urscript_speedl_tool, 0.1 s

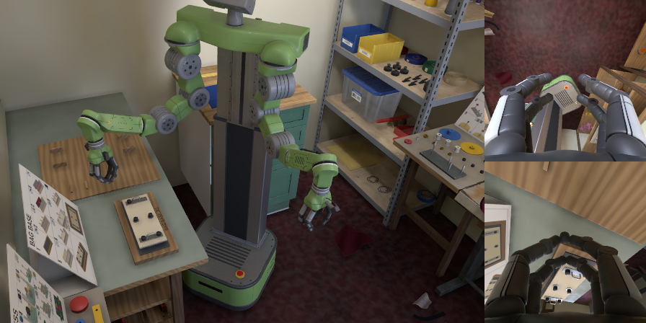R -493 1106 1327, 13 99 -11, 63 1 78, 11, tips 19 -14 146, 18 13 146, -18 8 144, -18 -5 144. L 303 1086 1100, 0 100 0, -83 0 -56, 40, tips 18 28 147, 18 -28 146, -18 -28 146, -18 28 146. Base. Camera 2031, 3 60 80, 100 -4 0

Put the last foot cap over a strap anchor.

speedl(in_tool([-0.112, 0.034, 0.021, -0.11, 0.03, -0.66]), a=5) # right
rq_move(255) # right
set_thumb([0.000, 0.000, 0.000]) # right
set_index([0.000, 0.000, 0.000]) # right
set_middle([0.000, 0.000, 0.000]) # right
set_ring([0.000, 0.000, 0.000]) # right
speedl(in_tool([0.000, 0.000, 0.000, 0.00, 0.00, 0.00]), a=5) # left
rq_move(175) # left
set_thumb([0.000, 0.000, 0.000]) # left
set_index([0.000, 0.000, 0.000]) # left
set_middle([0.000, 0.000, 0.000]) # left
set_ring([0.000, 0.000, 0.000]) # left
set_base([0.000, 0.000, 0.00])
